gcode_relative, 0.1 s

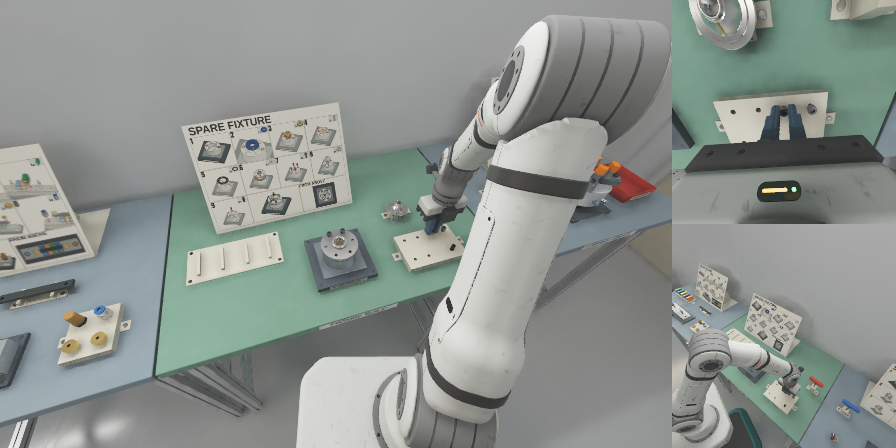R 495 -120 889, -1 0 -100, 29 -96 0, 11. Camera 1 150 1489, 65 0 -76, 0 -100 0

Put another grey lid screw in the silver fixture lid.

G91 G1 X0.2 Y0.0 Z7.7 A0.0 B0.0 C0.0 S6.5
